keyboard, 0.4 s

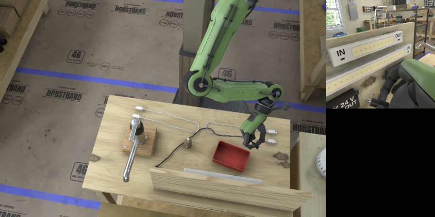R 301 1213 491, 17 78 -61, -92 -10 -38, 1, tips 18 35 106, 20 56 108, 6 45 63, -10 43 55. Base. Camera 1393, -3 88 48, 100 4 0

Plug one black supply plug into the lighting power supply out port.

> a1 f2 s8 e2 x1
